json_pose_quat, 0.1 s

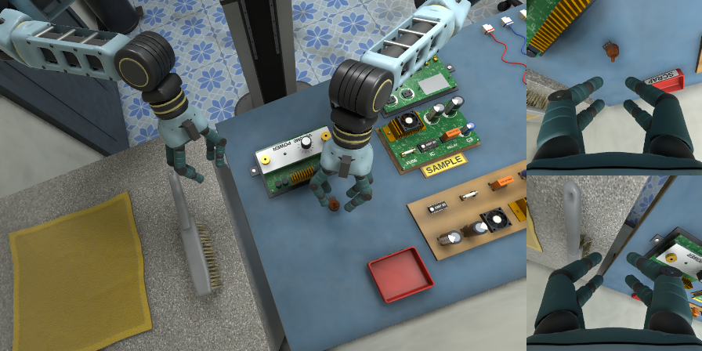R 484 -192 133, 44 5 -90, -52 83 -21, 32, tips 19 -24 131, 19 24 131, -19 24 131, -19 -24 131. L 599 51 102, 45 -19 -88, 43 90 3, 28, tips 19 22 131, 19 -22 131, -19 -22 131, -19 22 131. Base. Camera 731 -40 660, -35 -7 -93, 19 97 -14
{"right": {"position": [0.484, -0.192, 0.133], "rotation": [0.221, -0.287, 0.931, -0.044], "gripper": 0.032, "thumb": [0.019, -0.024, 0.131], "index": [0.019, 0.024, 0.131], "middle": [-0.019, 0.024, 0.131], "ring": [-0.019, -0.024, 0.131]}, "left": {"position": [0.599, 0.051, 0.102], "rotation": [0.246, 0.217, 0.944, -0.043], "gripper": 0.028, "thumb": [0.019, 0.022, 0.131], "index": [0.019, -0.022, 0.131], "middle": [-0.019, -0.022, 0.131], "ring": [-0.019, 0.022, 0.131]}, "base": [0.000, 0.000, 0.000]}

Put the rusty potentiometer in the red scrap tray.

{"right": {"position": [0.485, -0.202, 0.134], "rotation": [0.220, -0.286, 0.931, -0.051], "gripper": 0.031, "middle": [-0.019, 0.025, 0.130]}, "left": {"position": [0.606, 0.046, 0.079], "rotation": [0.261, 0.183, 0.947, -0.049], "gripper": 0.029}}
